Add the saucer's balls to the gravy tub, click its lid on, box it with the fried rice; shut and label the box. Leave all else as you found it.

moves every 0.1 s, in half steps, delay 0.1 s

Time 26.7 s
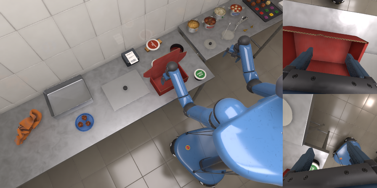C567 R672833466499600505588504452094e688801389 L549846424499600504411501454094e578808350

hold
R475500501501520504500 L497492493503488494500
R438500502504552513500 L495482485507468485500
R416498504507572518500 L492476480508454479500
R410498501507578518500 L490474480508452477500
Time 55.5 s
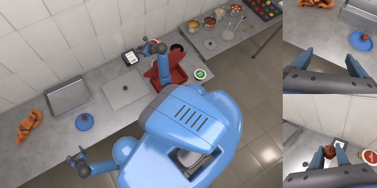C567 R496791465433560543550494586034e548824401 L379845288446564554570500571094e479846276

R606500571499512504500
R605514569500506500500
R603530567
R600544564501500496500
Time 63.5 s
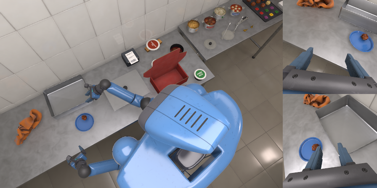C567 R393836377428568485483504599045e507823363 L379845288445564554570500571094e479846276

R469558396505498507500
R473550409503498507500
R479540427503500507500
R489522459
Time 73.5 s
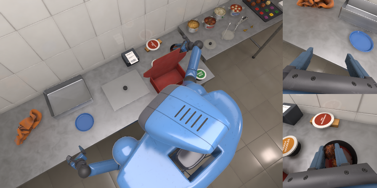C567 R568849506434564538550500587029e584819407 L379845288445564554570500571094e479846276

R500536500
R500540498
R502532498
R502526498
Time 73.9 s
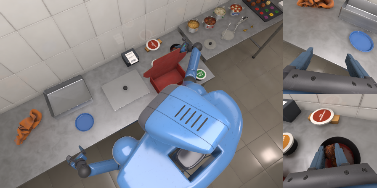C567 R568857505434564538550500587029e584819406 L379845288445564554570500571094e479846276

R500520500498500500510
R500512500
hold
hold
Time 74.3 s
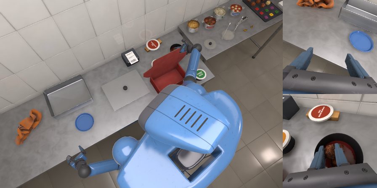C567 R568860506434565538550500587039e584819407 L379845288445564554570500571094e479846276

hold
hold
hold
hold
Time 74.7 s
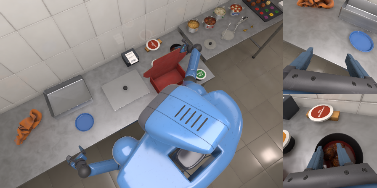C567 R568859506434565538550500587039e584819407 L379845288445564554570500571094e479846276

hold
hold
hold
R498462500502498500500
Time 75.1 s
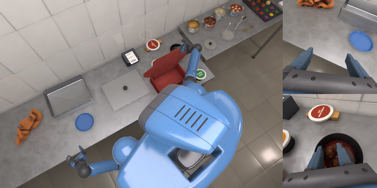C567 R568860506434565538550500587039e584819407 L379845288445564554570500571094e479846276

R496422499508494500497
R492400498521484498500
R486400497533474496500
R484420501537472497500
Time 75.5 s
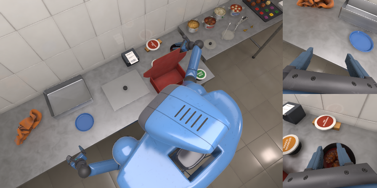C567 R566840505431560539540486591039e584819407 L379845288445564554570500571094e479846276

R482446501533472498500
R484464501535470499497
R486470499541468498494
R486474499544468496500
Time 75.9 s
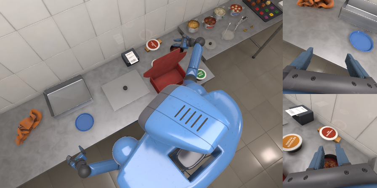C567 R563831505423551539518459590030e585818408 L379845288445564554570500571094e479846276

R484474497542466496500
R482476497542466496500
R482476497544466496495
R482476497544466496500
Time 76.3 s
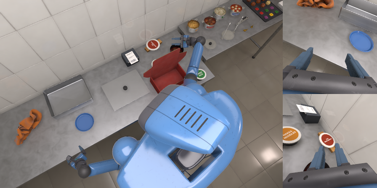C567 R559825505415542533495432573025e585815410 L379845288445564554570500571094e479846276

R482478497540468495500
R490486498525480497500
R496496499
hold
